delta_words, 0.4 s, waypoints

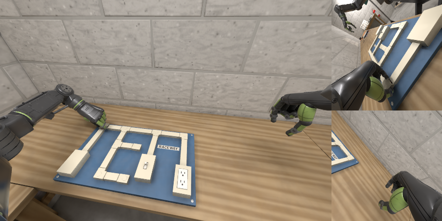R 353 265 283, 1 100 1, -14 -1 99, 25, tips 15 19 125, 15 75 125, 6 43 74, -10 40 66, -21 39 59. L -330 456 473, 16 96 22, -91 6 42, 15, tips 15 -26 124, 15 -66 125, 7 -45 63, -10 -42 57, -22 -42 51. Base. Camera 497, 0 60 80, 100 0 0

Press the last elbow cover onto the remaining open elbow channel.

R right 0 tipaway 0 close 1t500500500i500499500m499501500r500500500l501500500 L down 3 close 15t501483496i503518494m500500500r500500500l500500500 B500500500
